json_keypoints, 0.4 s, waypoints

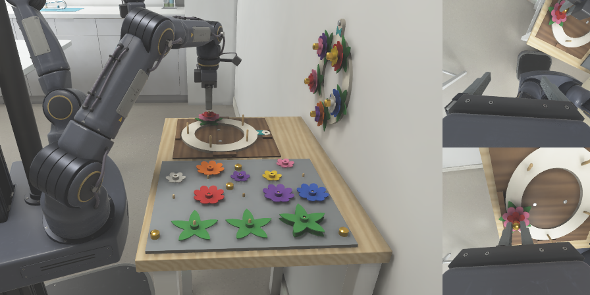R 482 125 72, 0 0 -100, -31 -95 0, 17. L 299 279 251, 0 0 -100, 0 -100 0, 110. Base. Camera 127 -875 473, 33 82 -47, 93 -37 1
{"right": {"points": [482.7, 125.0, 192.5, 488.2, 142.6, 72.5, 476.7, 107.7, 72.5]}, "left": {"points": [299.2, 278.9, 371.4, 299.0, 213.8, 251.4, 299.0, 343.8, 251.3]}, "base": [0.0, 0.0, 0.000]}

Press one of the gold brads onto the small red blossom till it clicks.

{"right": {"points": [482.4, 124.7, 177.7, 485.5, 134.5, 57.7, 479.2, 115.5, 57.7]}, "left": {"points": [299.5, 279.0, 371.3, 299.2, 213.9, 251.3, 299.2, 343.9, 251.3]}}
